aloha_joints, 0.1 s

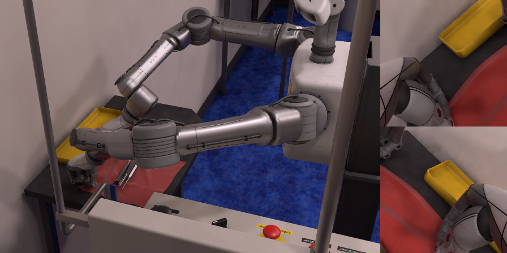R joints 94 24 -98 75 -116 52 -103, 687 70 5, 0 0 -100, 99 16 0, 0, tips 19 46 123, 20 58 124, 7 47 80, -11 44 71. L joints 83 62 -99 85 -108 34 -135, 706 251 2, 0 0 -100, -98 19 0, 0, tips 19 -45 121, 20 -57 122, 7 -48 68, -11 -46 60. Torso joints 630. Base. Camera 49 1444 1067, 22 -81 -54, -96 -26 1
[1.449, 1.076, -1.721, 1.488, -1.888, 0.601, -2.351, 0.00, 0.019, -0.045, 0.121, 0.020, -0.057, 0.122, 0.007, -0.048, 0.068, -0.011, -0.046, 0.060, 1.643, 0.421, -1.715, 1.305, -2.027, 0.911, -1.804, 0.00, 0.019, 0.046, 0.123, 0.020, 0.058, 0.124, 0.007, 0.047, 0.080, -0.011, 0.044, 0.071, 0.630, 0.000, 0.000, 0.000]

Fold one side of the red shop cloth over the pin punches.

[1.449, 1.075, -1.721, 1.485, -1.886, 0.600, -2.354, 0.00, 0.021, -0.066, 0.111, 0.023, -0.039, 0.110, 0.007, -0.049, 0.068, -0.011, -0.046, 0.060, 1.640, 0.418, -1.716, 1.301, -2.027, 0.910, -1.806, 0.00, 0.020, 0.054, 0.120, 0.021, 0.050, 0.121, 0.007, 0.047, 0.079, -0.011, 0.044, 0.071, 0.630, 0.000, 0.000, 0.000]
